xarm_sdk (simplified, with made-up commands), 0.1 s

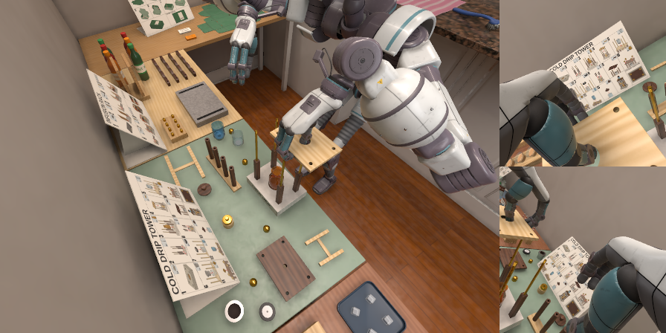R 632 -21 394, 28 20 -94, 77 54 34, 60, tips 22 17 153, 33 98 155, 9 99 154. L 676 290 355, 0 0 -100, -100 2 0, 39, tips 22 -28 153, 30 -87 155, 6 -87 154. Base. Camera 1012 570 861, -31 -48 -82, -81 59 -4
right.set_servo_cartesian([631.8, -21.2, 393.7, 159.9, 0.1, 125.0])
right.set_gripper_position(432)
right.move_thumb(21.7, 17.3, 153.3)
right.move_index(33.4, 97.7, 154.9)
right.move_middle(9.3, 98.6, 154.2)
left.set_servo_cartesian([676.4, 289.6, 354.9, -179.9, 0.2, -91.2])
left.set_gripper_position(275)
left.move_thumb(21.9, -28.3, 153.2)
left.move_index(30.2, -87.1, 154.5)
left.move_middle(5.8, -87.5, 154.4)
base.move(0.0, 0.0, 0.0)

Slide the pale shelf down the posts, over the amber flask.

right.set_servo_cartesian([631.2, -20.2, 393.5, 159.9, 0.1, 125.0])
right.set_gripper_position(433)
right.move_thumb(21.8, 17.4, 153.3)
right.move_index(33.9, 97.2, 154.9)
right.move_middle(9.3, 98.7, 154.1)
left.set_servo_cartesian([679.5, 279.0, 347.4, -179.7, -0.1, -90.5])
left.set_gripper_position(172)
left.move_thumb(23.7, -50.5, 148.1)
left.move_index(29.8, -72.0, 150.8)
left.move_middle(5.9, -79.6, 152.2)
base.move(-0.1, 0.1, 0.0)
